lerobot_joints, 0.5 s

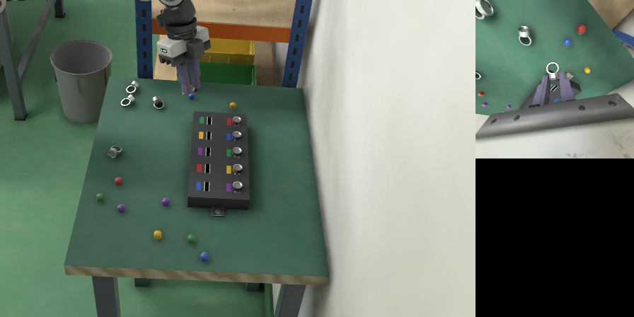R joints -68 93 85 94 79 82 28, 778 144 876, 15 -21 -97, 82 58 0, 19. Torso joints 559. Camera 577 -927 1701, 21 69 -69, 97 -22 8
{"j1.pos": -67.8, "j2.pos": 93.0, "j3.pos": 85.2, "j4.pos": 94.0, "j5.pos": 79.5, "j6.pos": 81.6, "j7.pos": 28.4, "grip.pos": 18, "t1.pos": 558.8}

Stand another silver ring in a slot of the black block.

{"j1.pos": -76.7, "j2.pos": 84.5, "j3.pos": 86.3, "j4.pos": 116.7, "j5.pos": 111.1, "j6.pos": 55.9, "j7.pos": -26.1, "grip.pos": 17, "t1.pos": 557.6}
